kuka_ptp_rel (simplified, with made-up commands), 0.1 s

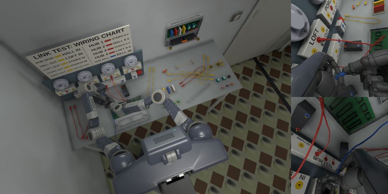R joints -23 85 -119 53 41 -40 -73, 610 231 187, 96 29 -3, -10 25 -96, 0, tips 15 37 124, 16 54 126, 7 45 63, -10 42 57, -22 41 52. L joints 26 65 -38 46 57 -86 -46, 635 249 181, -15 10 -98, -63 76 17, 0, tips 20 -35 106, 19 -55 108, 7 -45 63, -10 -43 55, -22 -42 51. Torso joints 690. Base. Camera 21 84 1474, 34 -10 -93, -34 -94 -3

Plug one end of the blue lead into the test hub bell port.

R: GRIP(0.3)
L: GRIP(0.0)
L: SET_thumb({thumb_x 0.0, thumb_y 6.0, thumb_z 3.0})
L: SET_index({index_x -1.0, index_y -6.0, index_z 3.0})
